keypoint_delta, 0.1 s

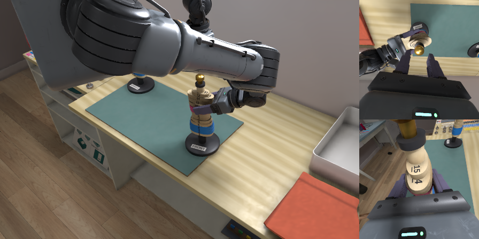R 23 733 920, -84 42 35, 39 0 92, 62. L 24 572 925, 0 100 0, -63 0 78, 44. Base. Camera 948, -5 65 75, 100 7 0

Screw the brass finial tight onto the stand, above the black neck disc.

R498501497504500516501500497 L500469501499500500499500500 B500500500
